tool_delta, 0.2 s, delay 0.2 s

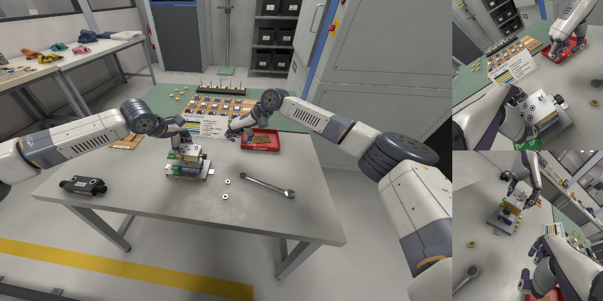R 51 439 515, 0 100 0, -95 0 31, 16, tips 17 26 106, 17 69 107, 6 44 74, -10 40 66, -21 39 60. L -151 427 454, 18 98 -11, -24 -7 -97, 50, tips 15 -15 124, 21 -81 126, 4 -80 126, -12 -80 122, -27 -77 109. Base. Head -2 43. Camera 532, 0 68 73, 100 0 0

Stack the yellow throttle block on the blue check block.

R500500500500500500499t500500500i500499500m500500500r500500499l500500499 L500501502500500500485t502466491i500519497m500512498r500503500l500501500 B500500500
